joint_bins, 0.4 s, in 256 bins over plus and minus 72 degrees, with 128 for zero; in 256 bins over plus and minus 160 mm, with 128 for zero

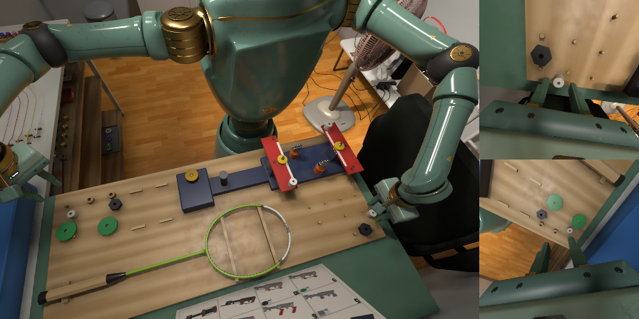R joints 104 108 -85 91 -131 121 -94, 283 -654 215, 0 2 -100, 58 -82 -1, 35. L joints 103 19 -121 68 125 -75 -34, 597 158 55, 0 0 -100, -98 17 0, 39. Torso joints 267. Base. Camera 631 -325 733, -45 21 -87, 37 93 3

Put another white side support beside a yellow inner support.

127 126 122 112 134 117 124 82 128 128 128 128 128 128 128 90 128 128 128 128
